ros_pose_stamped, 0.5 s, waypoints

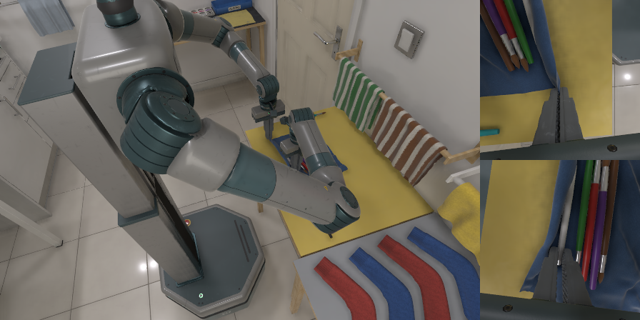R 463 -6 779, 0 1 -100, 99 12 0, 8. L 426 197 785, 0 0 -100, -100 -3 0, 2. Base. Camera 132 -585 1641, 12 63 -77, 95 -30 -9
right_pose: {position: {x: 0.4629, y: -0.0059, z: 0.7794}, orientation: {x: -0.662, y: -0.749, z: -0.002, w: 0.002}}
right_gripper: {position: 0.0080}
left_pose: {position: {x: 0.4263, y: 0.1971, z: 0.7846}, orientation: {x: -0.717, y: 0.697, z: -0.002, w: 0.000}}
left_gripper: {position: 0.0021}
base: {forward: 0.0000, left: 0.0000, turn_left: 0.000}

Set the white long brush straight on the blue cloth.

right_pose: {position: {x: 0.4634, y: -0.0075, z: 0.7853}, orientation: {x: -0.661, y: -0.748, z: -0.042, w: 0.045}}
right_gripper: {position: 0.0058}
left_pose: {position: {x: 0.4263, y: 0.1970, z: 0.7847}, orientation: {x: -0.717, y: 0.697, z: -0.002, w: 0.001}}
left_gripper: {position: 0.0000}
